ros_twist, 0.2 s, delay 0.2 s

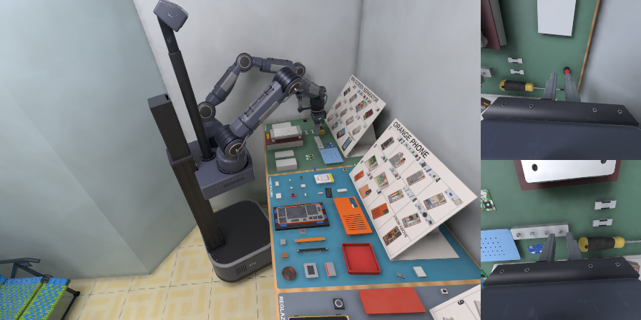R 577 -120 59, 0 0 -100, 41 91 0, 19. L 620 104 122, 0 0 -100, 42 91 0, 14. Base. Camera -142 -1081 766, 21 79 -57, 91 -37 -19

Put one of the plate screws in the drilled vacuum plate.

right_twist: {linear: {x: -0.001, y: 0.001, z: -0.055}, angular: {x: 0.00, y: 0.00, z: 0.00}}
right_gripper: {position: 0.019}
left_twist: {linear: {x: 0.000, y: 0.000, z: 0.000}, angular: {x: 0.00, y: 0.00, z: 0.00}}
left_gripper: {position: 0.014}
cmd_vel: {linear: {x: 0.000, y: 0.000}, angular: {z: 0.00}}
